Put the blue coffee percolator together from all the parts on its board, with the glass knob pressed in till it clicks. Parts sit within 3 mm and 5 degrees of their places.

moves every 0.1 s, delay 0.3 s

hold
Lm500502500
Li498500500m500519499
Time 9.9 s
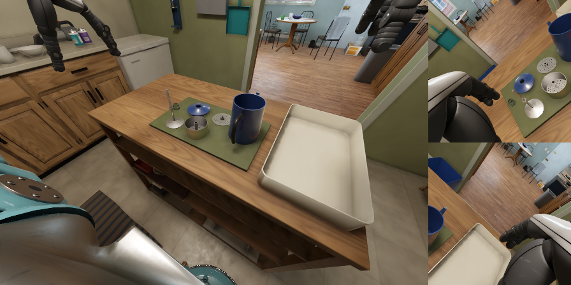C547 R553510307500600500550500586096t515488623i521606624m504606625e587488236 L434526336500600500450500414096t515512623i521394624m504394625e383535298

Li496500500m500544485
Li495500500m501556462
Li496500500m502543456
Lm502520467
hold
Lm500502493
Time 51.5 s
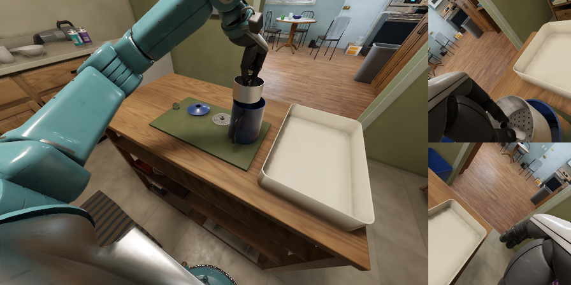C547 R590510285500600500550500586096t515488623i521606624m504606625e611498210 L528546354499600500423499436002t516466624i516444626m507455563e445533332

L500500500
hold
L500500500
L501502500501500499500
L501505501
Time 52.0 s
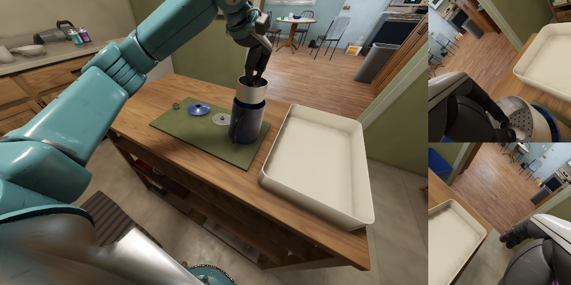C547 R590510285500600500550500586096t515488623i521606624m504606625e611498210 L530547354500600500423500436002t516466624i516444626m507455563e447533332

L500506501
L500505501
L500505500
L500505500
L500503500
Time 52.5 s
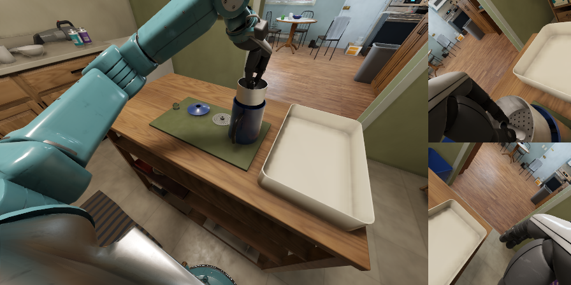C547 R591510285500600500550500586096t515488623i521606624m504606625e611499210 L530548354501600501423501436002t516466624i516444626m507455563e447534332

L500501500
hold
hold
L500511500
L500522500
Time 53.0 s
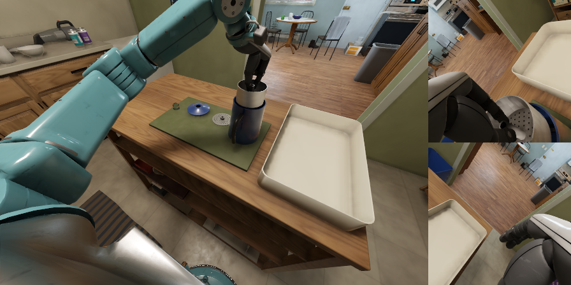C547 R591510285500600500550500586096t515488623i521606624m504606625e611499210 L530550354501600501423501436002t516466624i516444626m507455563e446535332

L500529500
L500530500
L500528499
L500523500
L500514500
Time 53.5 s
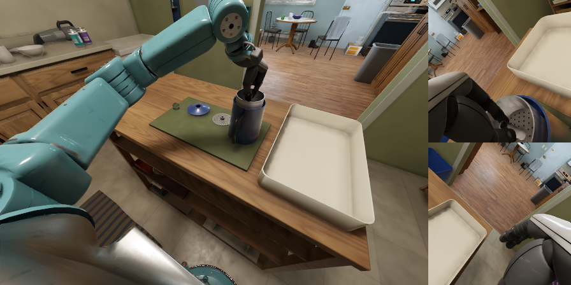C547 R590510285500600500550500586096t515488623i521606624m504606625e611499210 L530559354501600501423501436002t516466624i516444626m507455563e444540332

L500506500t501491497i501509497
Lt500497499i500503499
Lt500501500i500499500
L500500500t500501500i500499500
Lt500502500i500498500
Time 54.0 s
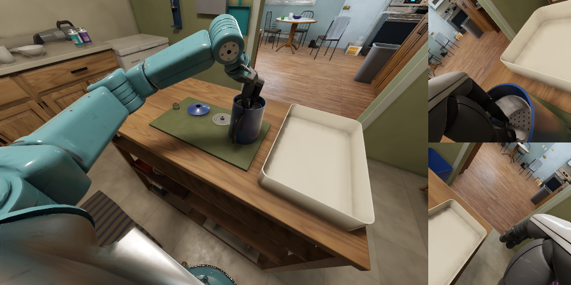C547 R590510285500600500550500586096t515488623i521606624m504606625e611499210 L530568354501600501423501436002t515467624i516444626m507455563e442545332

Lt500502500i500498500
Lt500506500i499493500m500500502
Li499492500m500501505
Lt500503500m500501504
Lm499501507
hold
Lm499500505
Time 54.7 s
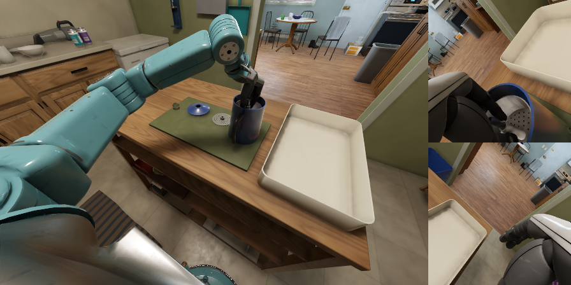C547 R590510285500600500550500586096t515488623i521606624m504606625e611499210 L530568354501600501423501436012t515473624i515435626m507456566e442545332

Lm500500502
Lm500500502
Lm500500502
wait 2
L500487500e501490500
L499474501t500502500i500499500
L495464505t500503500i500498500
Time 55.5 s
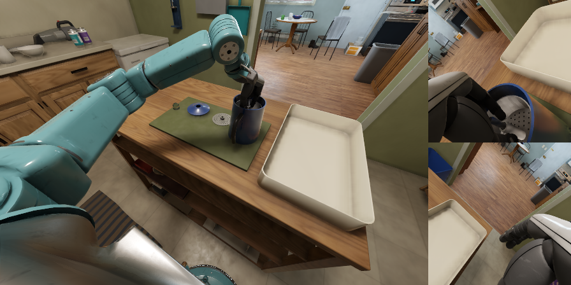C547 R590510285500600500550500586096t515488623i521606624m504606625e611499210 L530568354501600501423501436013t515473624i515433626m506457574e442545332

L490465512
L480480526
L471500536
L468516539
L470525537
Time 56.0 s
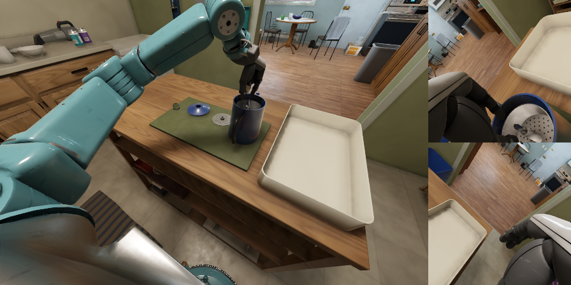C547 R591511285500600500550500586096t515488623i521606624m504606625e612499210 L528555357501600501423501436016t515475624i515431626m506457574e443538332

L476535529
L483544521e484517497
L490551512500500501500
L494552506
L498544502
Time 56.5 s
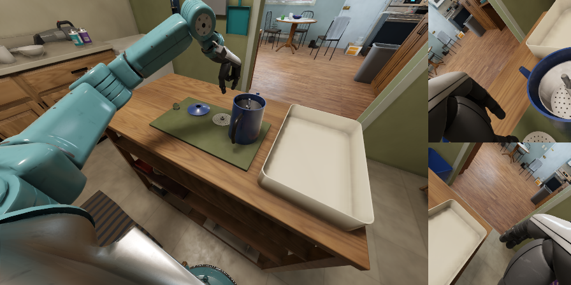C547 R591511285500600500550500586096t515488623i521606624m504606625e612499210 L514563375501600500423501436017t515476624i515431626m506457574e434544331

L499533500
L500518500500500500500
hold
hold
hold
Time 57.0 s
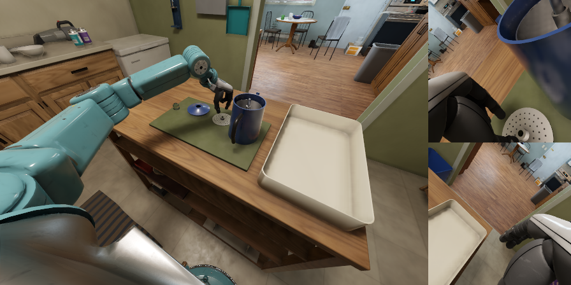C547 R591510285500600500550500586096t515488623i521606624m504606625e612499210 L511587378500600500423500436017t515476624i515431626m506457574e429553329

L500508500
L500516500
L500519500
L500515501
L500509500
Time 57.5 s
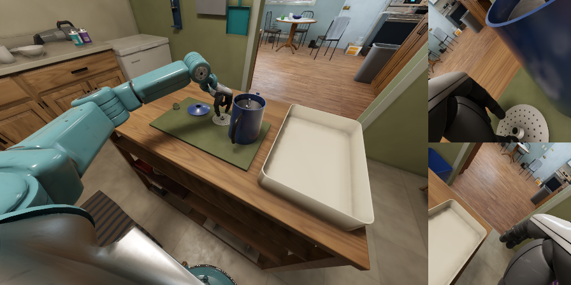C547 R591511285500600500550500586096t515488623i521606624m504606625e611499210 L511591378500600500423500436017t515476624i515431626m506457574e429554329

hold
hold
Lt500496500i500504500
Lt500494500i500507500
Lt500494500
Lt500495500i501508500
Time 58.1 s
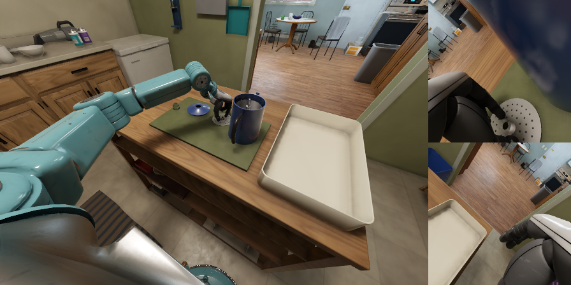C547 R591511285500600500550500586096t515488623i521606624m504606625e612499210 L511596379500600500423500436017t515476624i515431626m506457574e429557329

Lt500496500i501508499
Lt500496500i501508499
Lt500500499
Lt500495498i501507498m500500499
Lt501490497i502511496m500500497
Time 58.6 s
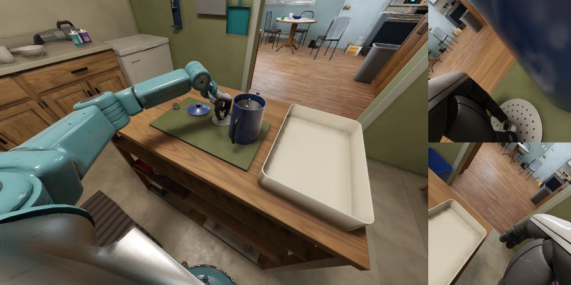C547 R591511285500600500550500586096t515488623i521606624m504606625e612499210 L511596379500600500423500436006t515469625i516439626m506457574e429557329

Lt501485496i502514495
Lm500500497
Li502512496m500500497
Lm500500497
Lm500500497
hold
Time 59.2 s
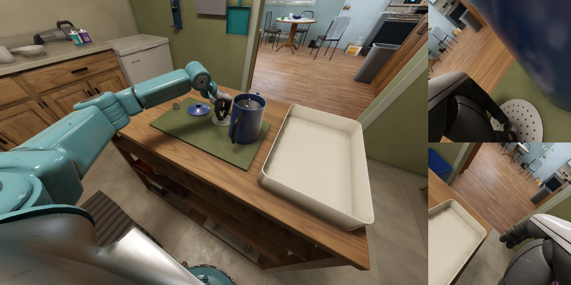C547 R591511285500600500550500586096t515488623i521606624m504606625e612499210 L511596379500600500423500436004t515469624i516442626m506457571e429557329

Lm500500497
L500495500
L500485500
L500470501t502487496m500500497
L500456501e503479504
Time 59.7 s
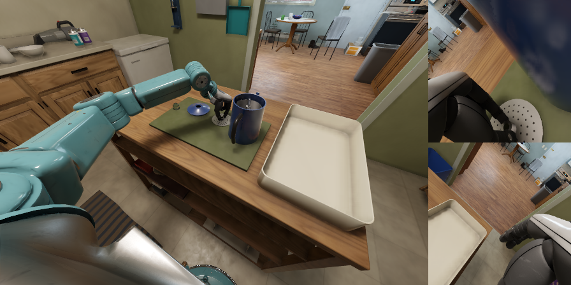C547 R591511285500600500550500586096t515488623i521606624m504606625e612499210 L511596379500600500423500436004t515468624i516442626m506456567e429557329

L501447500e506474505
L501443499i502513495m500499498
L503442497
L505443494
L513453484
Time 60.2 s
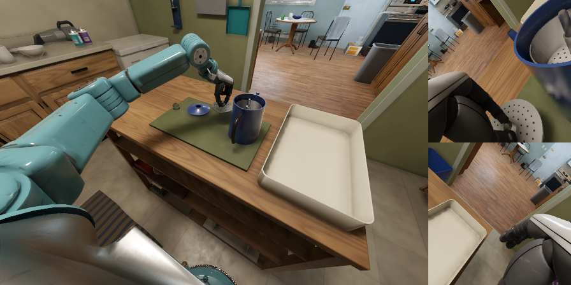C547 R591511285500600500550500586096t515488623i521606624m504606625e612499210 L511575379500600500423500436004t515468624i516442626m506456564e430549330

L524471470
L532487460
L534496457e516494501
L530502462
L522506471
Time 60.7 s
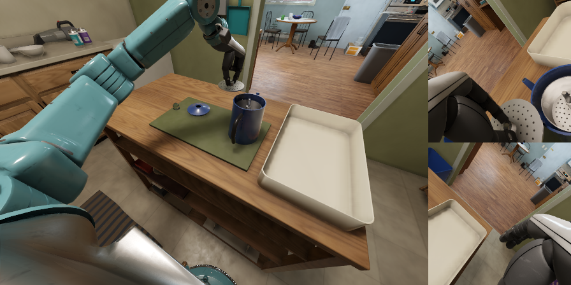C547 R591511285500600500550500586096t515488623i521606624m504606625e612499210 L518553369500600500423500436005t515468624i516442626m506455562e438538332

L514507482
hold
hold
hold
L500502501500500499500
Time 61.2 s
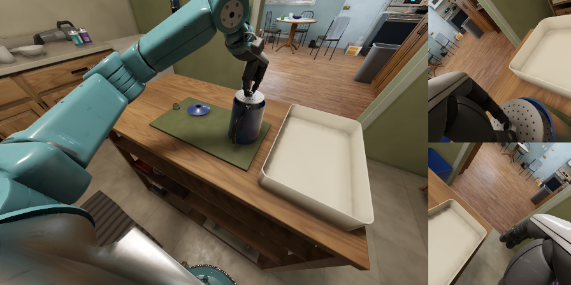C547 R591511285500600500550500586096t515488623i521606624m504606625e612499210 L530554354500600500423500436005t515468624i516442626m506455562e445537332

L501505502501500499500
hold
L500502501
hold
hold
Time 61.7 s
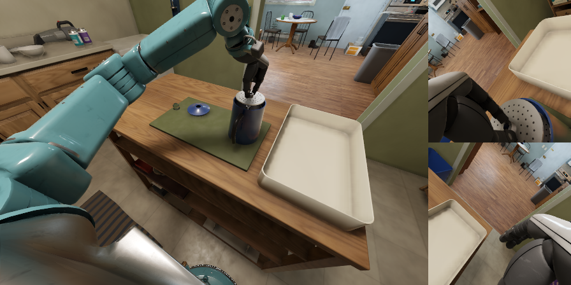C547 R591511285500600500550500586096t515488623i521606624m504606625e612499210 L530555354501600501423501436005t515468624i516442626m506455563e445538332

hold
L500503500
L500505500
L500506500
L500506500
L500508500
L500509500
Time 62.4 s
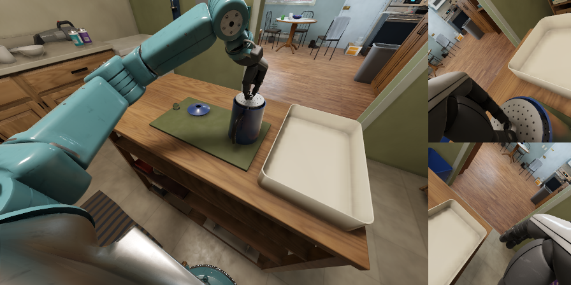C547 R591511285500600500550500586096t515488623i521606624m504606625e612499210 L530557355501600501423501436005t515468624i516442626m506455562e445539332

L500510500
L500509500
L500507500t503487496i502512496
L500504500t502490497i501509497
L500502500t500497499i500503499
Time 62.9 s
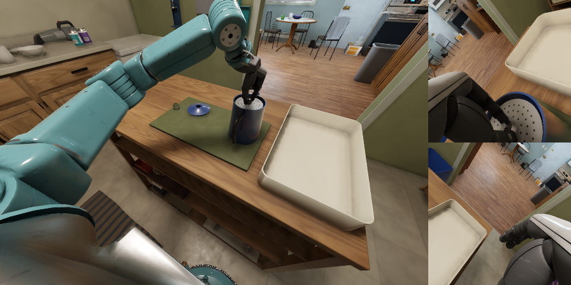C547 R591511285500600500550500586096t515488623i521606624m504606625e612499210 L530562354501600501423501436005t515468624i516442626m506455563e444541332

Lt499501500i500499500
Lt499501500i500499500
L500501500t500502500i500498500
Lt500502500i500498500
Lt500506500i500493500m500500502
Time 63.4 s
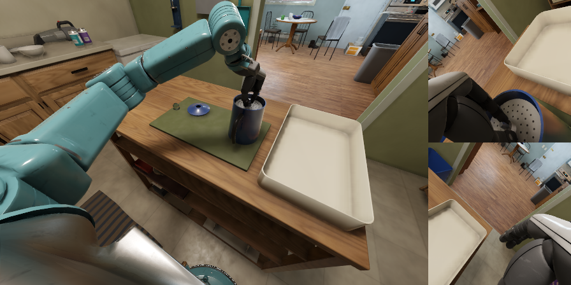C547 R591511285500600500550500586096t515488623i521606624m504606625e612499210 L530563355501600501423501436007t516469624i516440626m506455562e443542332

Lt500508500i499490500
Lt500508500i499489499m500501507
Lt500507500i499492499m500501504
Lm500501508
Lt500498500i500499500m500500506
Lt500491499i500506500m500500504
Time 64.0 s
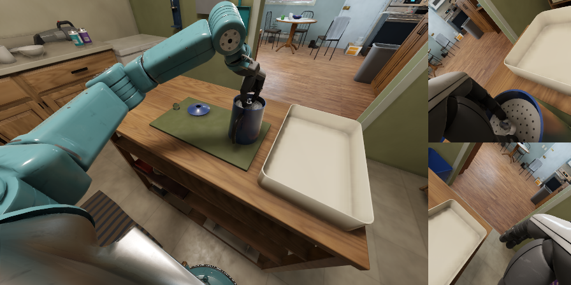C547 R591511285500600500550500586096t515488623i521606624m504606625e612499210 L530563355501600501423501436018t515476624i516432625m506456565e443542332

Lt501486498i501512499m500500498
Lt501485497i502513498
Lm500500497
L500493500t499508502i499494502m500500502
L500480500t499510503i498492502m500500502
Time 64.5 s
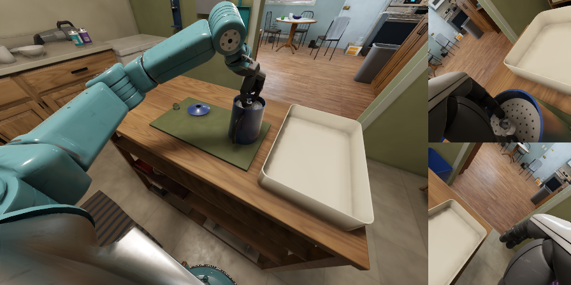C547 R591511285500600500550500586096t515488623i521606624m504606625e612499210 L530563355501600501423501436013t515472623i515433625m506457572e443542332

L493473504t499517502i498486501
L481474512i499489500m500500502
L468486519t500507500i500493500m500500502
L460501524i500498500m500500502e466502496
L457514526
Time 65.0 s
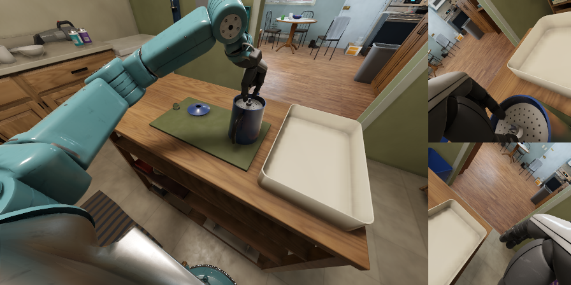C547 R591511285500600500550500586096t515488623i521606624m504606625e612499210 L529557355501600501423501436018t515476625i515430626m506457572e444539332

L456519527
L456520526
L456520526
L457520526
L457521526
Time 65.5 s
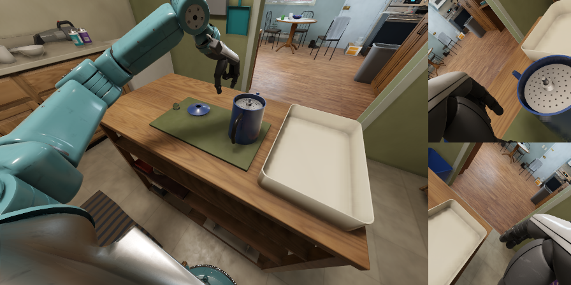C547 R591511285500600500550500586096t515488623i521606624m504606625e612499210 L509558367501600501423501436028t515483625i515423625m506457574e428541330

L457520526
L456520527499500501500
L456520526e485501492
L457521526
L457521526
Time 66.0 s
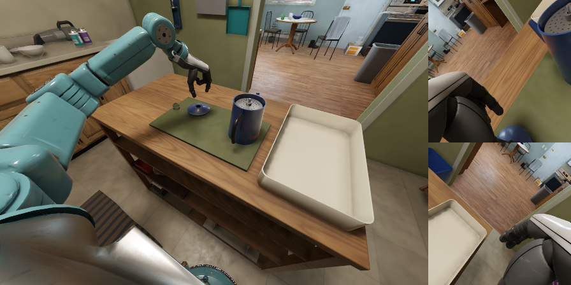C547 R591511285500600500550500586096t515488623i521606624m504606625e612499210 L486568381501600501423501436028t515483625i515424625m506457574e414546325

L458523525
L464523522
L474521515
L486515509
L494508504
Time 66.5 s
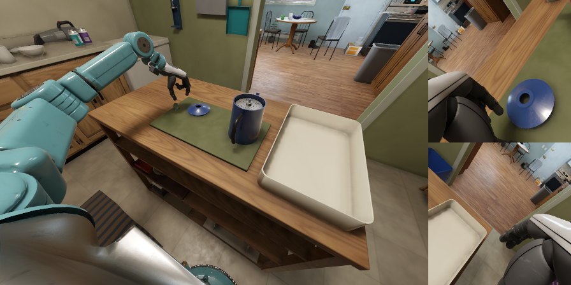C547 R591511285500600500550500586096t515488623i521606624m504606625e612499210 L464580395501600500423500436028t515483625i515424625m506457574e409548322

hold
L499500500
hold
hold
hold
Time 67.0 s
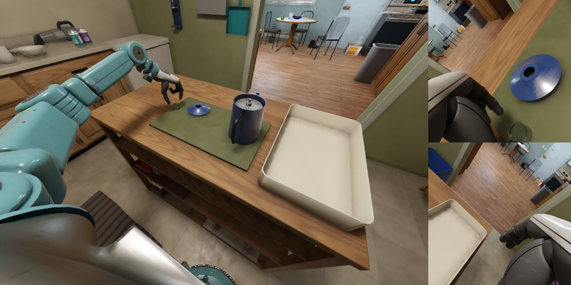C547 R591511285500600500550500586096t515488623i521606624m504606625e612499210 L456586400500600500423500436028t515483625i515424625m506457574e409550322

L500509500
L500517500
L500519500
L500515500
L500509500
hold
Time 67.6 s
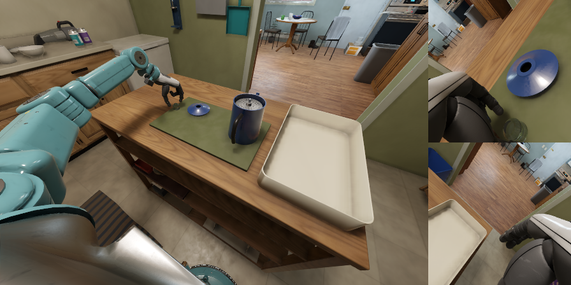C547 R591511285500600500550500586096t515488623i521606624m504606625e612499210 L456591400500600500423500436028t515483625i515424625m506457574e408551321

hold
Lt500495500i500503500
Lt500493500i500505500
Li500505500
Lt500494500i500505500
Lt500495500i500505500
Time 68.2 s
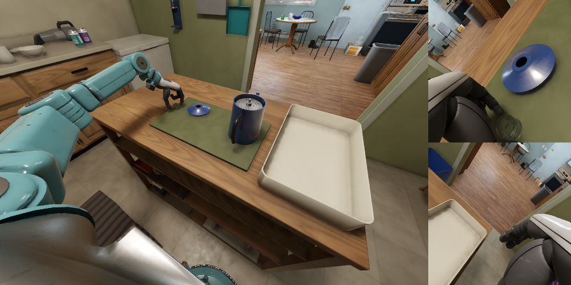C547 R591511285500600500550500586096t515488623i521606624m504606625e612499210 L456594400500600500423500436027t515482625i515424625m506457574e408553321

Lt500495500i500505500
Lt500494500i500506500
Lt500498499i500502499
Lt501487496i502513496m500500499
Lt502476491i504524491m500500497
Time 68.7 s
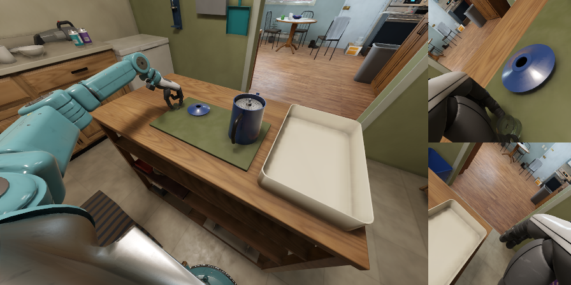C547 R591511285500600500550500586096t515488623i521606624m504606625e612499210 L456594400500600500423500436015t515474625i515431626m507457574e408553321

Lt503468487i505531488
Lm500500497
Lm500500497
Lt504471488i503530487m500500497
Lm500500497
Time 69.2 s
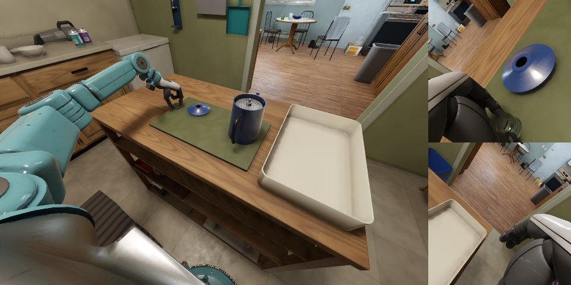C547 R591511285500600500550500586096t515488623i521606624m504606625e612499210 L456594400500600500423500436010t515470624i517433625m507457571e408553321

hold
L502495500t505471488m500500497
L505487500
L516481499
L532481497m500499498
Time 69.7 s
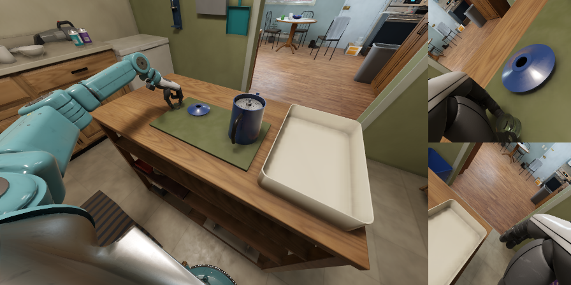C547 R591511285500600500550500586096t515488623i521606624m504606625e612499210 L456594400500600500423500436010t515470624i515433625m507457567e408553321

L544486495e517495510
L550491494e521496512
L545496495t502471488m500499498e520498510
L533501496
L519502498
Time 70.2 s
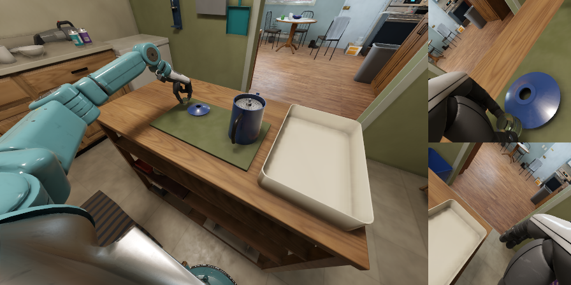C547 R591511285500600500550500586096t515488623i521606624m504606625e612499210 L470586399500600500423500436011t516470624i515433625m507456564e413551324

L509502499
hold
L501501500
hold
hold
